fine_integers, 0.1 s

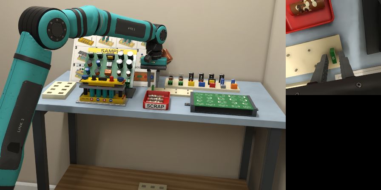R 728 -438 887, 0 0 -100, 3 100 0, 24. Camera -696 -525 1312, 94 9 -32, 10 -99 3
72773,-43759,88705,457,31407,-52,2366

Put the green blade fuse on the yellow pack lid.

72825,-43758,87835,460,31399,-58,2366
